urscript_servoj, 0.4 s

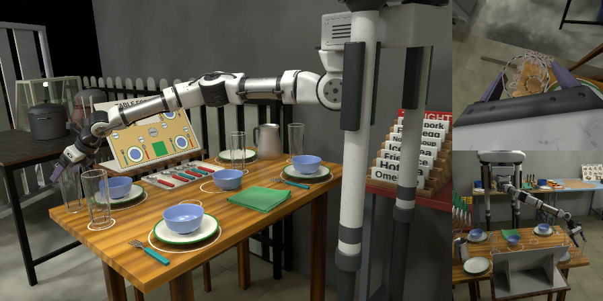R joints -16 92 -114 44 -100 37 43, 926 491 870, 59 37 -72, 52 -85 -1, 93. Torso joints 634. Base. Camera -231 838 1216, 71 -65 -27, -68 -73 -5
servoj([-0.2818, 1.6053, -1.9906, 0.7690, -1.7457, 0.6526, 0.7550])
rq_move(39)
set_torso([0.634])
set_base([0.000, 0.000, 0.0000])

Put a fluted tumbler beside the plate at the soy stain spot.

rq_move(120)
set_base([0.000, 0.000, 0.0004])
